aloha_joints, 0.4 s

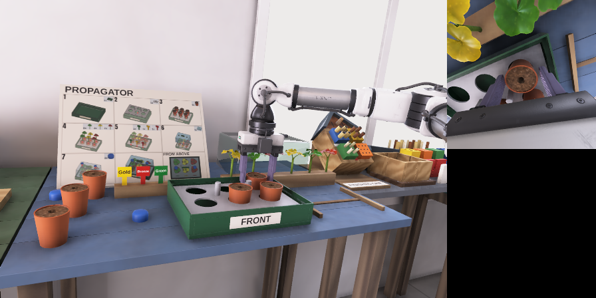R joints 34 98 -88 101 -81 91 -116, 724 148 65, -1 0 -100, 5 -100 0, 66. Torso joints 569. Base. Camera -7 375 301, 96 -17 -21, -16 -98 8
[0.595, 1.708, -1.534, 1.765, -1.418, 1.582, -2.016, 0.60, 0.569, 0.000, 0.000, 0.000]

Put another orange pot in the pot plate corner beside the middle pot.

[0.573, 1.778, -1.456, 1.731, -1.337, 1.650, -2.010, 0.69, 0.569, 0.000, 0.000, 0.000]
